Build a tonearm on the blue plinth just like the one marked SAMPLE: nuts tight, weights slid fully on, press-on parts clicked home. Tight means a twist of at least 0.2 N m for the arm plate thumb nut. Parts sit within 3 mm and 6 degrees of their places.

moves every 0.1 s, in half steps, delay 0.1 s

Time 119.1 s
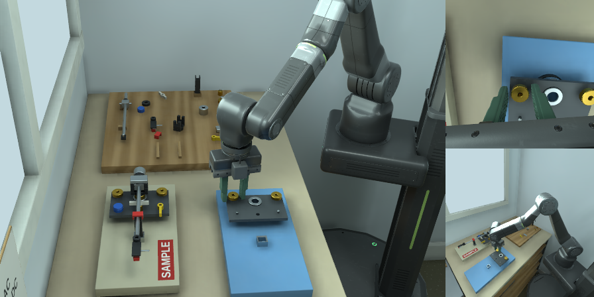C534 R513711508500600500593500536034e571596554

R500500502500380500500
R500498500500380498500
R502498500500382498500
R502498502500382500500
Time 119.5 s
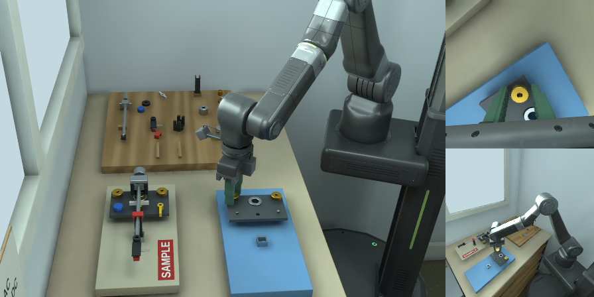C534 R513711508500600500530500595034e571596554

R502498502500382500500
R502498500500382498500
R500500500500382498500
R500500502500382500500
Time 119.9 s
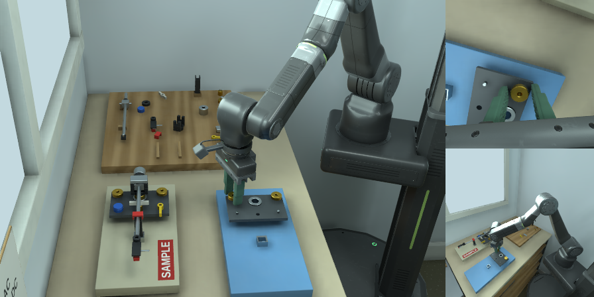C534 R513711508500600500445500583034e571596554

R502498502498382500500
R502498502500382500500
R502498502500382500500
R502498500500380500500
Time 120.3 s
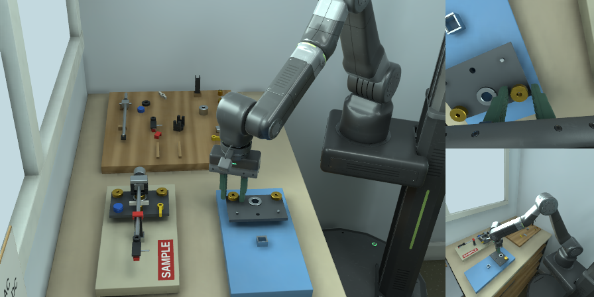C534 R513711508500600500400500510034e571596554

R502498502500380500500
R502498502500382500500
R500498502500382500500
R500498500500382500500
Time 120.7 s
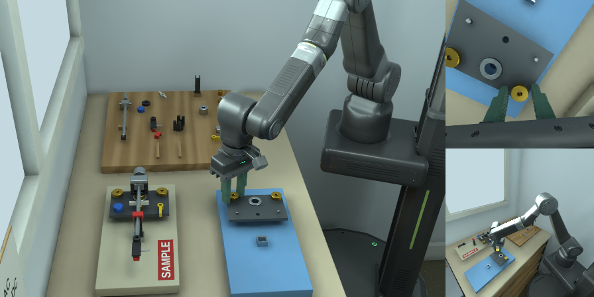C534 R513711508500600500430500428034e571596554

R502500500500382500500
R502500502500382500500
R502498502500382500500
R500498502500390498466
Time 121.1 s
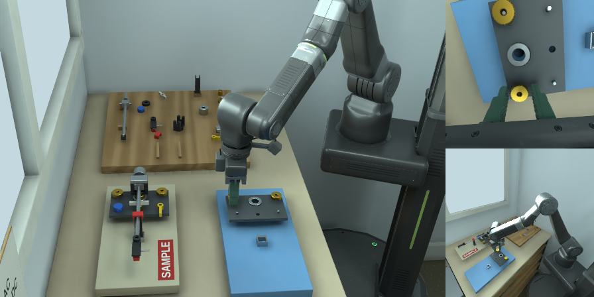C534 R513711508500600500523500403034e571596554

R502498502500430498500
hold
hold
R502498502500508500500
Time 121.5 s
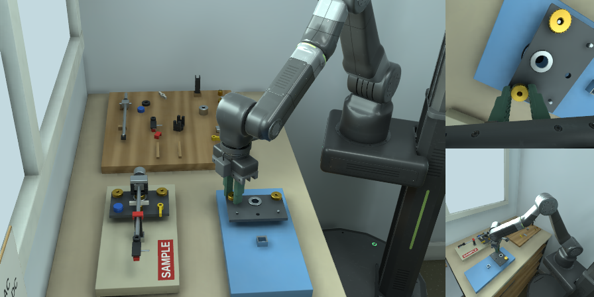C534 R513711508500600500561500421025e571596554

R502498502500550502500
R502498502500594502500
R502498502500614500500
R502498502500618500500
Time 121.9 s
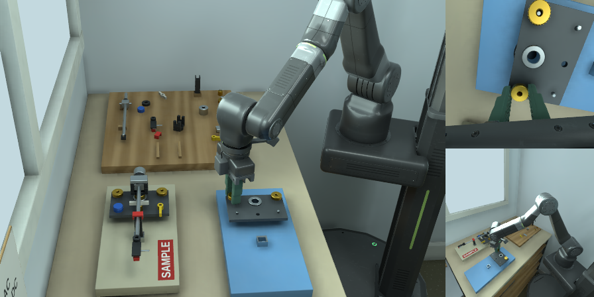C534 R513711508500600500529500404025e571596554

R502498502500620500500
R502498502500618500500
R502498500500618502500
R500498500500618502500
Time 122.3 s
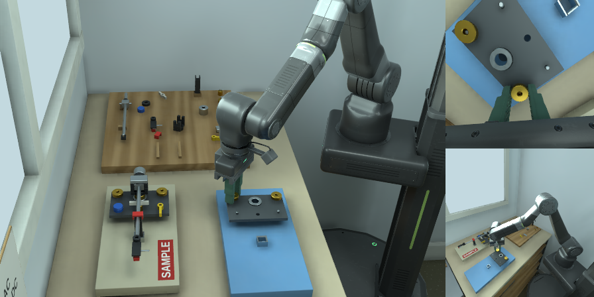C534 R513711508500600500435500424025e571596554

R500498500500618500500
R500498500500620500500
R500498500500620502500
R500498500500618502500
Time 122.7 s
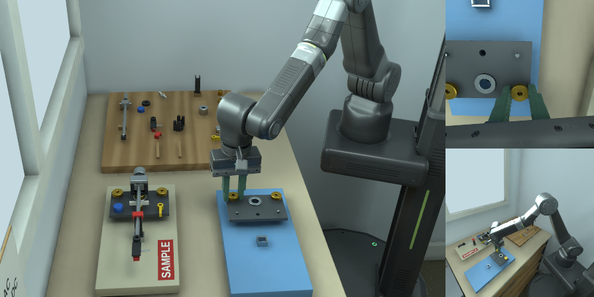C534 R513711508500600500400500492025e571596554

R500498500500618502500
R498498500500618502500
R498498500500618502500
R498498500500618502500
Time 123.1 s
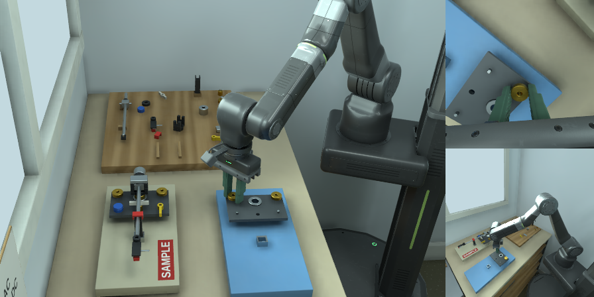C534 R514711508500600500431500572025e571596554

R498498500500620502500
R498498502500620502500
R498498502500618502500
R498498502500618502500
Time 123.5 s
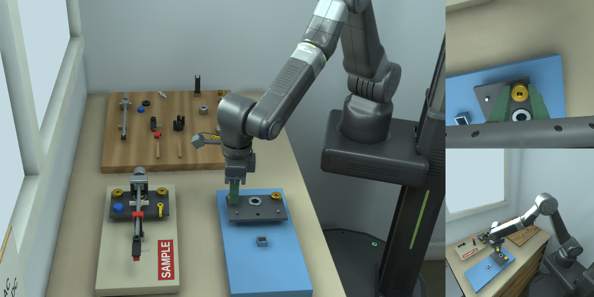C534 R514711508501600500514500599025e571596554

R498498502500618502500
R498498502502618502500
R498498502502618502500
R499498504500620502500
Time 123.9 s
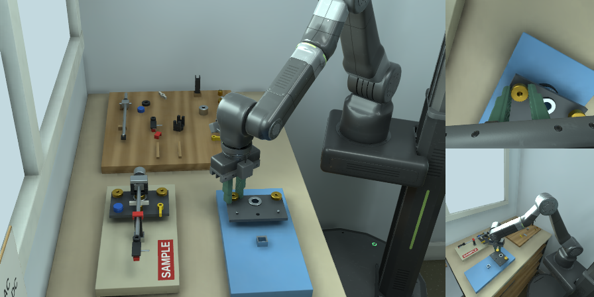C534 R514711508500600500585500552025e571596554

R499498504500620502500
R499498504500610500500
R499498504500568500500
R500498502500524502500
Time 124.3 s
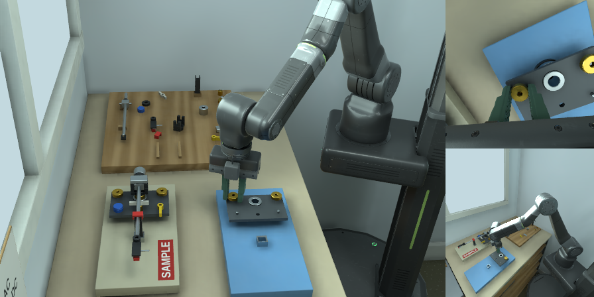C534 R513711508501600500595499468025e571596554

hold
R500498502500500500500
hold
hold
R499498504500500500510
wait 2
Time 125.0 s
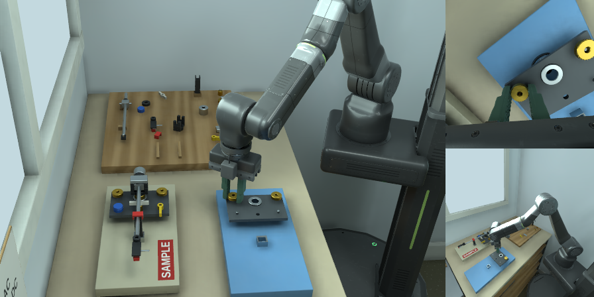C534 R513711508501600500591499458024e571596554

hold
hold
hold
R502500500500492500500
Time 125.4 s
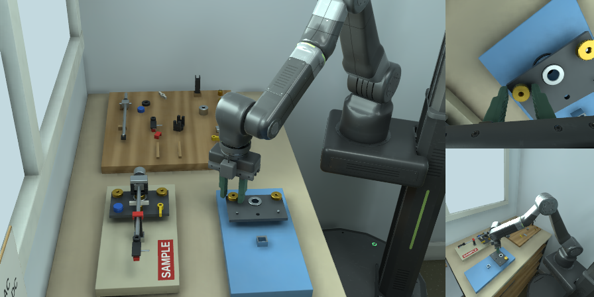C534 R513711508500600500591499458034e571596554

R502500500500450500500
R502498500500406500500
R502498502500386500500
R502498502500382500500
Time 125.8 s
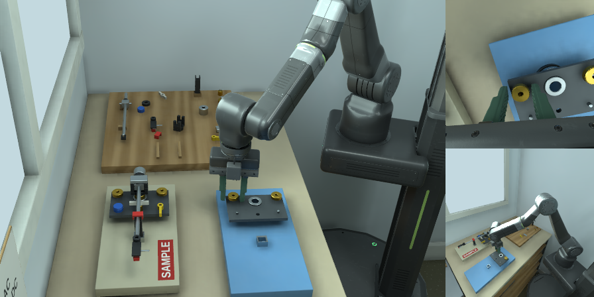C534 R513711508500600500600500504034e571596554

R502498502500382500500
R502498500500382500500
R502500500500380500500
R502500502500380500500
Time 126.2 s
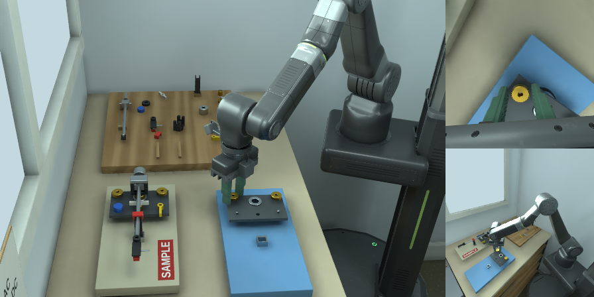C534 R513711508500600500560500580034e571596554

R502498502500382498500
R500498502500382498500
R500498502500382500500
R502498502500382500500
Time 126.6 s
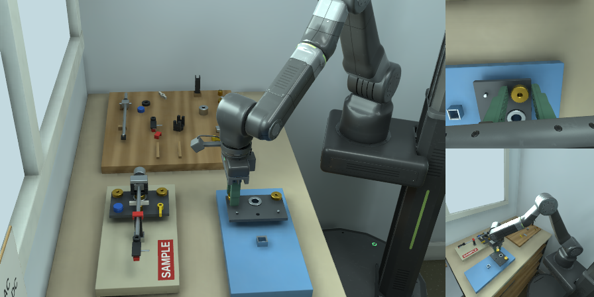C534 R513711508500600500475500597034e571596554

R502498500500382500500
R502498500500382498500
R502498502500382498500
R502500502500382500500
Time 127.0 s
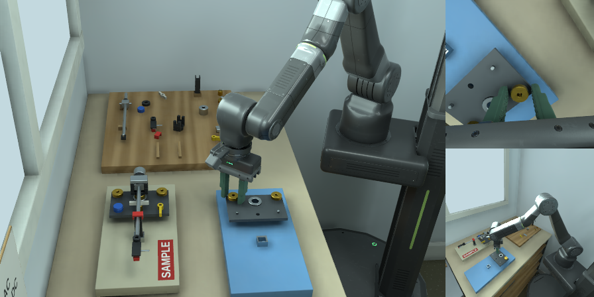C534 R513711508500600500409500541034e571596554

R502500502498382500500
R502498500500382500500
R500498502500382500500
R500498502500382500500
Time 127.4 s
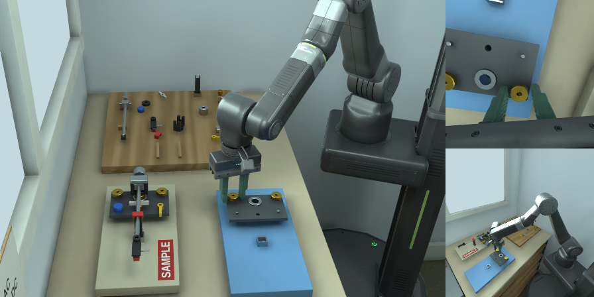C534 R513711508500600500410500455034e571596554

R500498502500382500500
R502498500500380500500
R502498500500380500500
R502498502500382500500
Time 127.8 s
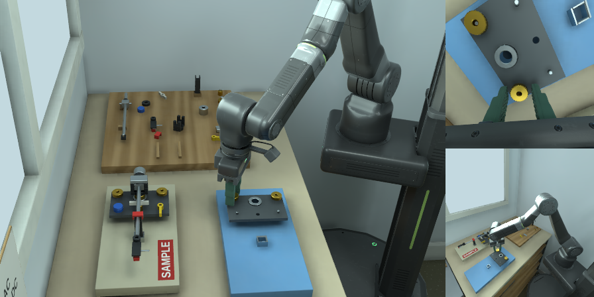C534 R513711508500600500479500402034e571596554

R502500502500382500500
R502500502500390498466
R502498502500432498500
R500498502498476500500
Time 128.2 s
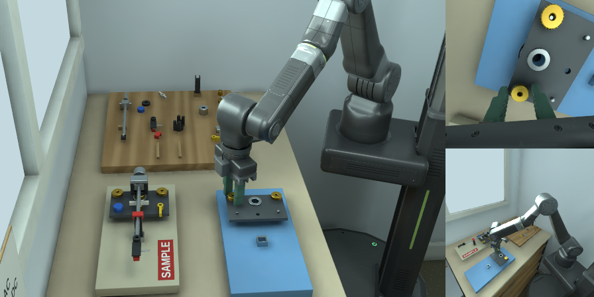C534 R513711508500600501559500419034e571596554

hold
hold
hold
R502498502500508500500
R502498502500550500500
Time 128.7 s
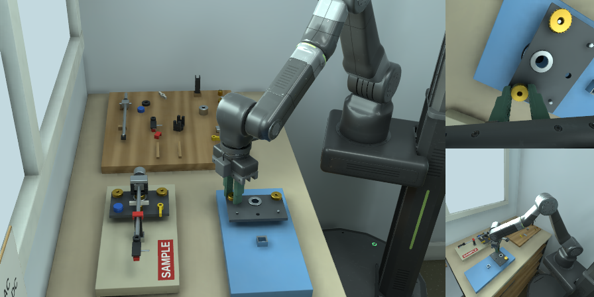C534 R513711508500600500561500421024e571596554

R502498502500594500500
R502498502500616500500
R502498502500618500500
R502498502500618500500
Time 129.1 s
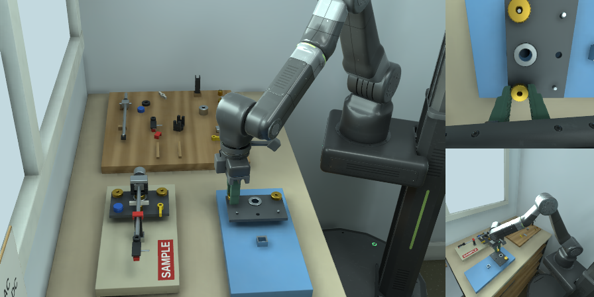C534 R513711508500600500507500400024e571596554

R502498502502618500500
R502498500502618500500
R500498500500618502500
R500498500500620502500
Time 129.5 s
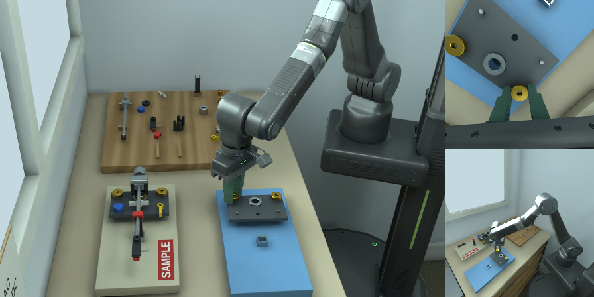C534 R513711508500600500427500432024e571596554

R500498500500620500500
R500498500500618500500
R500498500500618502500
R498498500500618502500
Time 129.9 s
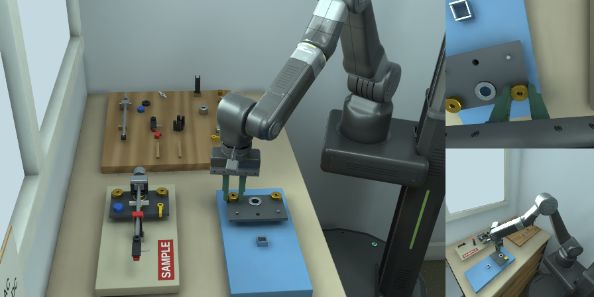C534 R513711508500600500401500515024e571596554

R498498500500618502500
R498500500500618502500
R498500500500620502500
R498500500500620502500
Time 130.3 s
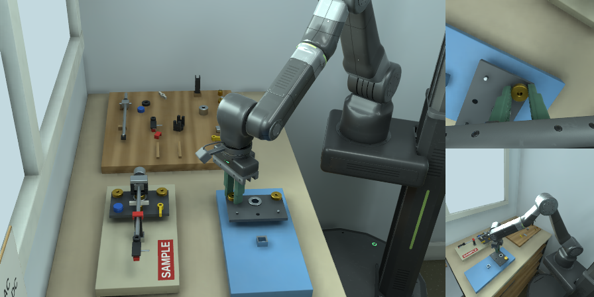C534 R514711508500600500449500586024e571596554

R500500502500618502500
R500500502500618502500
R500500502500618502500
R500500502498618502500
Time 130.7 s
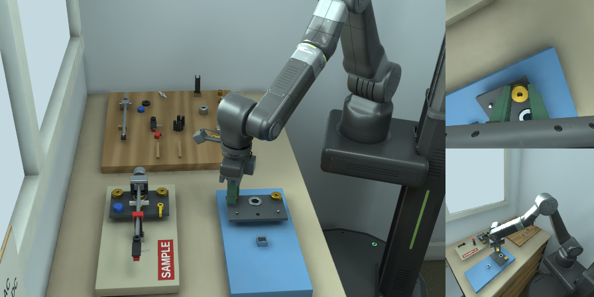C534 R513711508500600501535499594023e571596554

R500500502498618502500
R500500500500620502500
R500500500500620500500
R500500500500618502500
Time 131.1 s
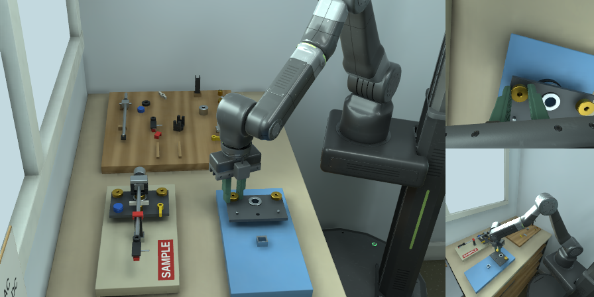C534 R513711508500600500595500531023e571596554

R500498502500610502500
R500498502500570502500
hold
hold
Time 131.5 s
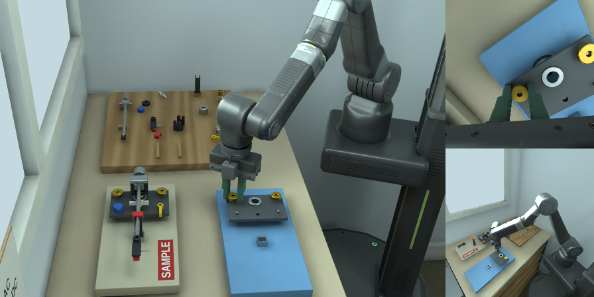C534 R513711508500600500591500459023e571596554

hold
R500498502500500500511
hold
hold
hold
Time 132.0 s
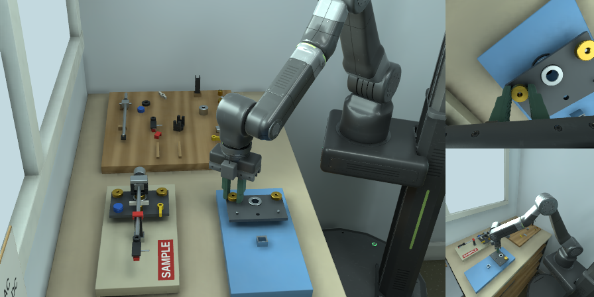C534 R513711508500600500591500458033e571596554

R502500500500474500500
R502500500500426500500
R502498500500392500500
R502498502500382500500
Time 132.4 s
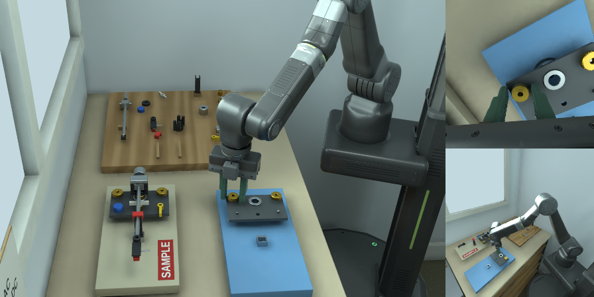C534 R513711508500600500600500492034e571596554

R502498502500382500500
R500500502500382500500
R500498502500382500500
R502498502500382498500
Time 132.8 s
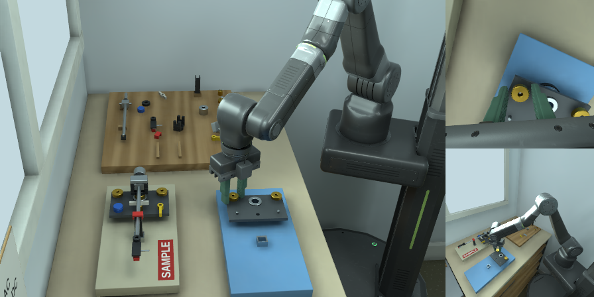C534 R513712508500600500569500573034e571596554

R502498500500382498500
R502500500500382500500
R502500502500380500500
R502498502500380498500
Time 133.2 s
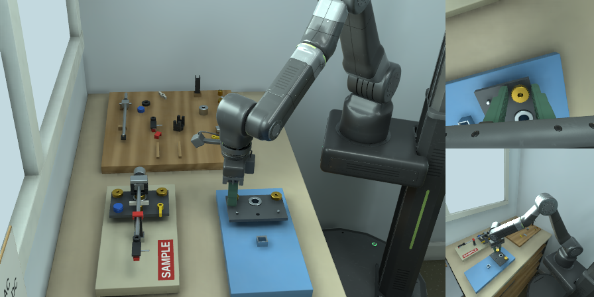C534 R513712508500600500498500600034e571596554

R500498502500382498500
R500498502498382500500
R502498502498382500500
R502498500500382500500
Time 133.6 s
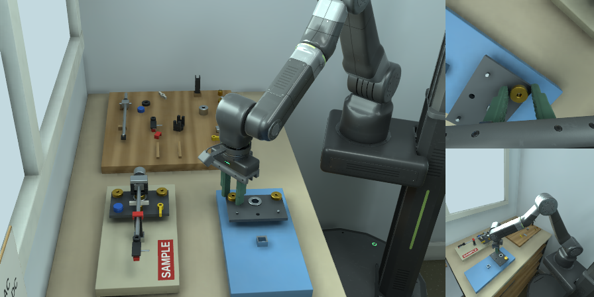C534 R513711508500600500420500561034e571596554

R502500500500382500500
R502500502500382500500
R502498502500382500500
R502498502500382500500
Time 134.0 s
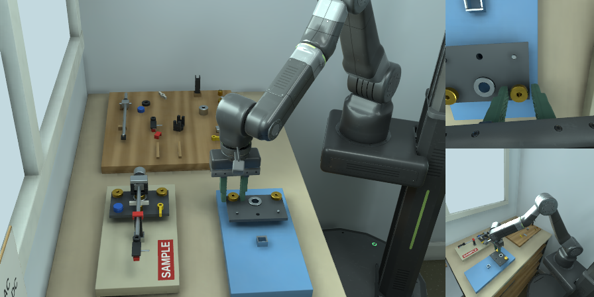C534 R513712508500600500403500476034e571596554

R502498500500382500500
R502498502500380500500
R500498502500380500500
R500498502500382500500
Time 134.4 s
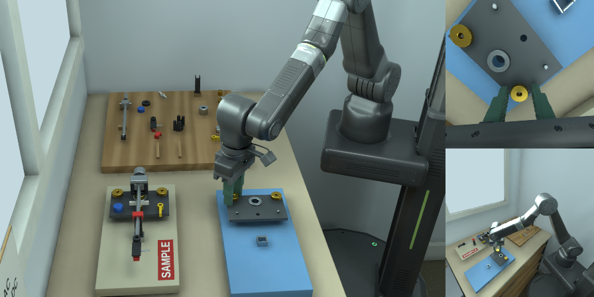C534 R513711508500600500468500405034e571596554

R502498500500382500500
R502500500498382500500
R502500502498408500466
R502498502500456500500
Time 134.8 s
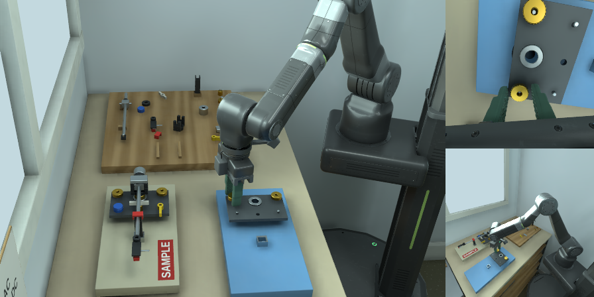C534 R513711508500600500544500410034e571596554

hold
hold
hold
R500498502500500500500
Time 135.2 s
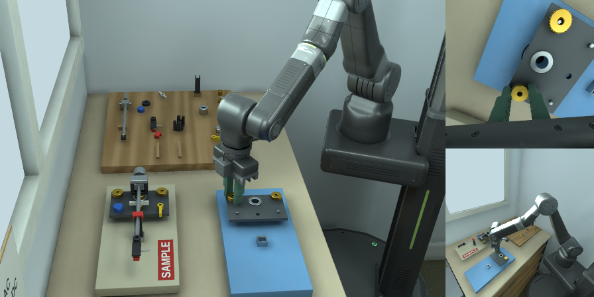C534 R513711508500600500561500420025e571596554

R500498502500526500500
R500500502500574500500
R500500502500608500500
R500500502500618500500
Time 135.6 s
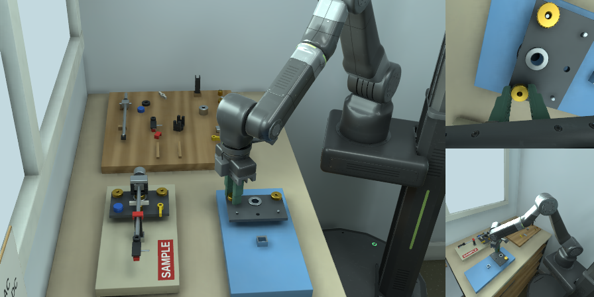C534 R513711508500600500539500408024e571596554

R500498502500618502500
R500500502500618502500
R500500502500618500500
R500500500500618500500
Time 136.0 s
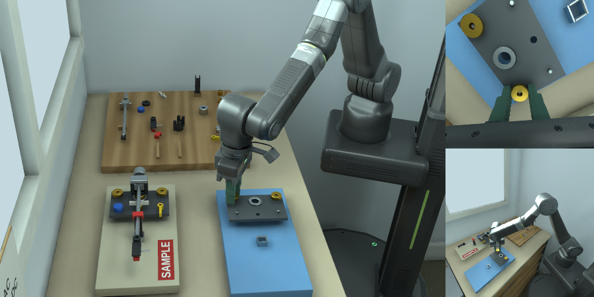C534 R513711508500600500453500412024e571596554

R500500500500618500500
R500500500500618500500
R500500500500620502500
R500500500500620502500
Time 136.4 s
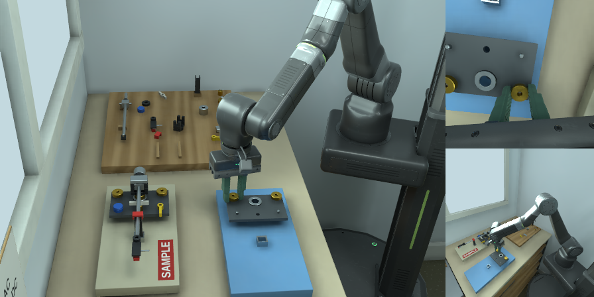C534 R513711508500600500402500481024e571596554

R500498500500618500500
R500498500500618500500
R498500500500618502500
R498500502500618502500
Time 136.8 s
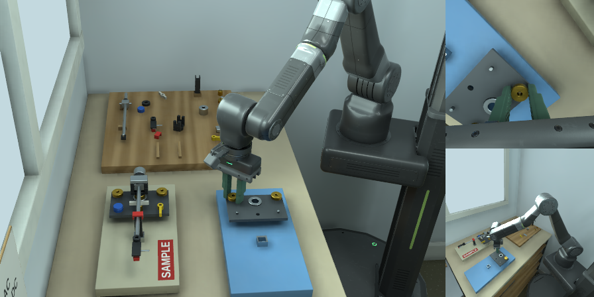C534 R514712508500600500424500565024e571596554

R498498502500618502500
R498498502500618502500
R498498502500620502500
R498498502500620502500
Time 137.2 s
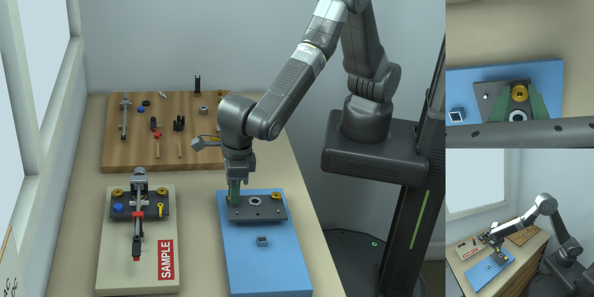C534 R514712508500600500502500600024e571596554

R498498502500618502500
R498498502500618502500
R500498502500618500500
R500498502500618500500
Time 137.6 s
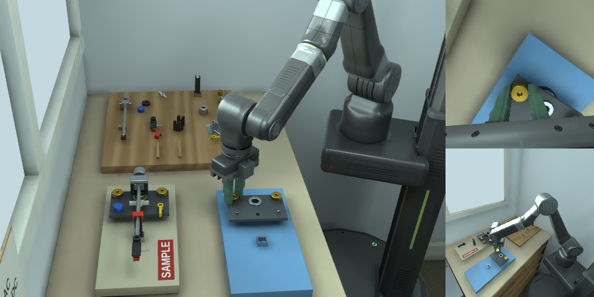C534 R514712508500600500579500561024e571596554

R500498502502618502500
R500498502502620502500
R500498502500592500500
R500498502500544500500
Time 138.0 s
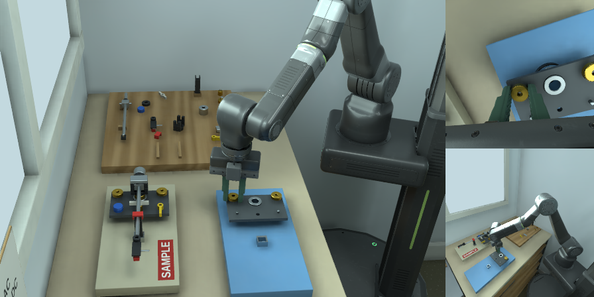C534 R513712508500600500597500476024e571597554

hold
hold
R500498502500500502510
hold
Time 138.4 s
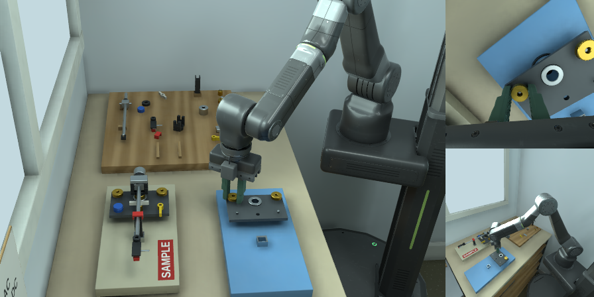C534 R513712508501600500591500458024e571597554

hold
hold
R502500502500492500500
R502500502500450500500
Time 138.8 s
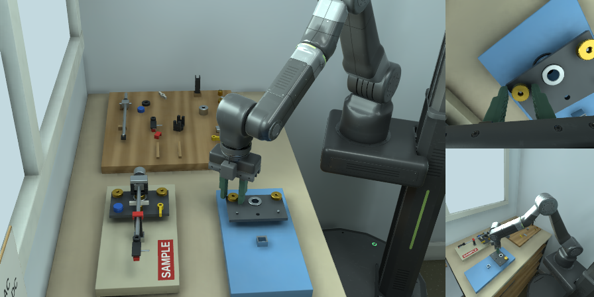C534 R513712508500600500591500458034e571596554

R502498502500406500500
R502498500500386500500
R502498500500382498500
R502500502500380498500
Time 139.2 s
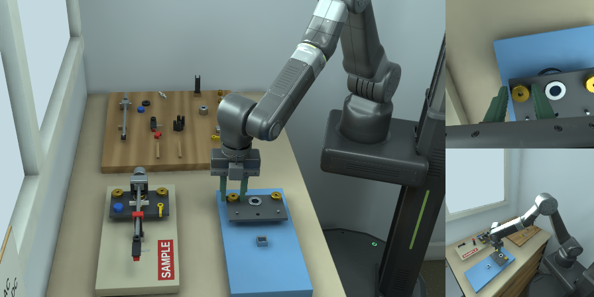C534 R513712508500600500599500514034e571596554

R500498502498382500500
R502498502498382500500
R502498502500382500500
R502500500500382500500
